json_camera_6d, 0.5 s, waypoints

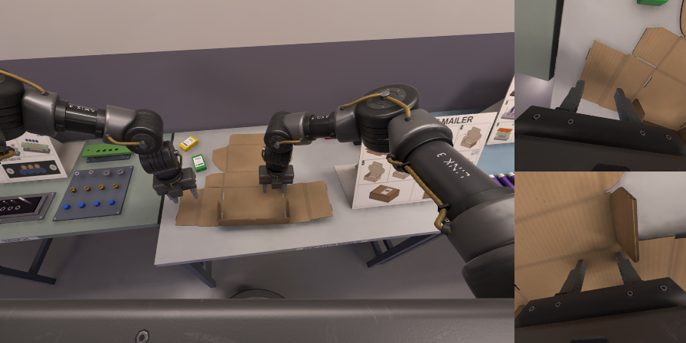R 62 66 781, 0 58 82, 100 -2 1, 55. L -236 84 703, 4 58 82, 97 -21 10, 55. Base. Head 0 54. Camera 688, 0 -58 -81
{"right": {"position": [0.062, 0.066, 0.781], "rotation": [-0.021, -0.815, 0.579, 1.000, -0.019, 0.010], "gripper": 0.055}, "left": {"position": [-0.236, 0.084, 0.703], "rotation": [-0.233, -0.789, 0.568, 0.972, -0.213, 0.102], "gripper": 0.055}, "base": [0.000, 0.000, 0.000], "head": [-0.001, 0.951]}

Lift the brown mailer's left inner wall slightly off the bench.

{"right": {"position": [0.060, 0.072, 0.789], "rotation": [-0.025, -0.814, 0.581, 1.000, -0.012, 0.026], "gripper": 0.055}, "left": {"position": [-0.256, 0.106, 0.754], "rotation": [-0.036, -0.815, 0.579, 0.996, -0.075, -0.043], "gripper": 0.055}, "base": [0.000, 0.000, 0.000], "head": [0.001, 0.943]}
